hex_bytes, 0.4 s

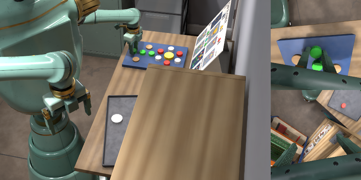R -215 870 771, 0 100 0, 80 0 61, 110. L -47 1309 1646, 0 100 -1, 53 1 85, 32. Base. Camera 1348, -2 70 72, 100 3 0

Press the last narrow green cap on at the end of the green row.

8037FC7FF80080080000080380388D800800800CCF800800800
